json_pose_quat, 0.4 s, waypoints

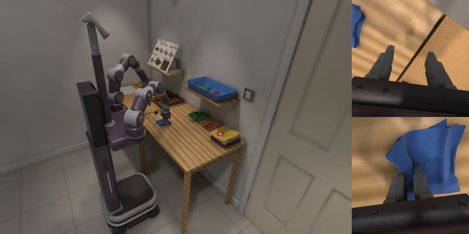R 449 108 14, 1 6 -100, -1 100 6, 17. L 375 322 143, 0 -1 -100, -34 94 -1, 57. Base. Camera -294 -1190 951, 48 72 -50, 84 -54 2
{"right": {"position": [0.449, 0.108, 0.014], "rotation": [0.004, -0.003, 1.000, 0.028], "gripper": 0.017}, "left": {"position": [0.375, 0.322, 0.143], "rotation": [0.003, 0.175, -0.985, 0.003], "gripper": 0.057}, "base": [0.000, 0.000, 0.000]}

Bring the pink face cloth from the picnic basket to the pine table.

{"right": {"position": [0.449, 0.113, 0.012], "rotation": [-0.001, -0.003, 1.000, 0.030], "gripper": 0.010}, "left": {"position": [0.375, 0.322, 0.142]}}
